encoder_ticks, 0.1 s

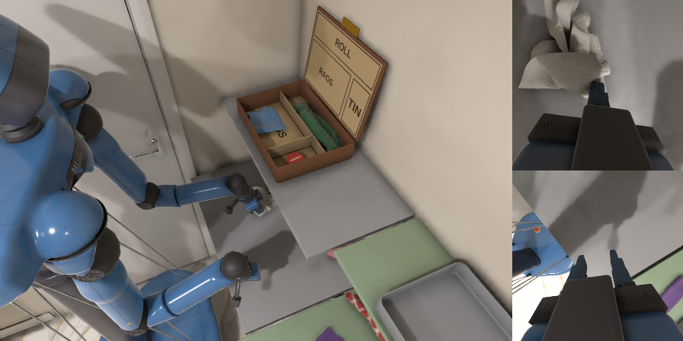R joints 4 -9 126 15 -105 -66, 405 -180 102, 21 24 -95, 92 -39 11, 45. L joints -16 8 92 -6 -80 16, 548 104 18, 35 0 -94, 0 -100 0, 0. Torso joints 661. Base. Camera 303 -669 1196, 20 63 -75, 93 -36 -5
2089,1945,3485,2219,851,1294,45,1866,2136,3091,1984,1142,2231,0,661,0,0,2048

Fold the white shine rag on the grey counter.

2089,1945,3485,2219,851,1295,45,1844,2095,3139,1978,1131,2252,0,661,0,0,2048
